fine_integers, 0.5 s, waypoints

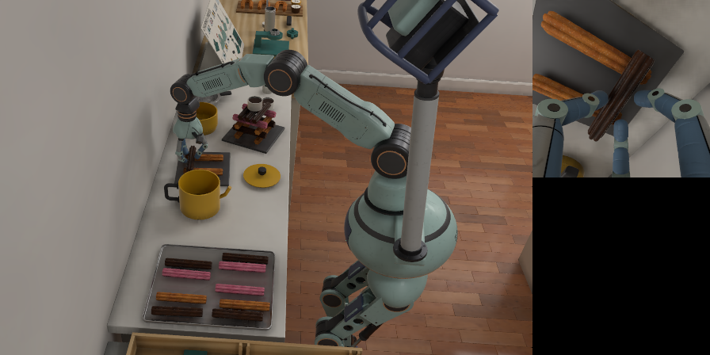R 623 -120 909, 0 1 -100, 98 21 0, 35, tips 0 -26 147, 22 12 147, -22 13 146. Base. Camera 134 1317 2036, 12 -77 -63, -98 -19 5
62318,-11986,90865,-19704,-24353,-55,3526,0,-2570,14654,2231,1248,14658,-2234,1258,14638,0,0,0

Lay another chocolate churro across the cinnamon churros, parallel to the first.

60843,-6638,98157,-22125,-22225,-90,3737,0,-2655,14646,2256,1307,14671,-2270,1314,14654,-6,-5,0
